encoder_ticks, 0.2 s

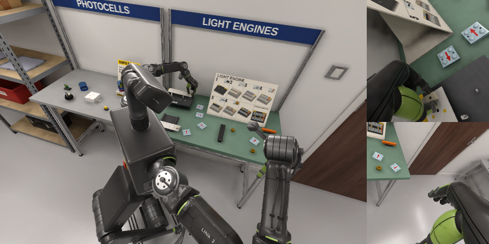R joints 119 79 -73 119 93 -99 41, 374 -338 347, 0 1 -100, 100 0 0, 96, tips 15 -12 123, 21 106 124, 4 106 125, -13 107 122, -28 104 102. L joints 92 60 -105 50 126 -64 -61, 548 493 72, -8 7 -99, -74 66 11, 4, tips 15 -33 124, 16 -59 125, 6 -45 63, -10 -43 56, -22 -42 51. Torso joints 423. Base. Camera -71 -459 870, 37 61 -70, 88 -47 5
3401,2943,1219,3400,3109,927,2509,96,15,-12,123,21,106,124,4,106,125,-13,107,122,-28,104,102,3095,2733,858,2617,3486,1323,1351,4,15,-33,124,16,-59,125,6,-45,63,-10,-43,56,-22,-42,51,423,0,0,2048

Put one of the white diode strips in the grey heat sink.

3401,2943,1219,3400,3109,927,2509,96,15,-12,123,21,106,124,4,106,125,-13,107,122,-28,104,102,3083,2733,863,2614,3492,1328,1343,0,17,-48,119,18,-46,121,6,-45,63,-11,-43,56,-21,-41,51,423,0,0,2048
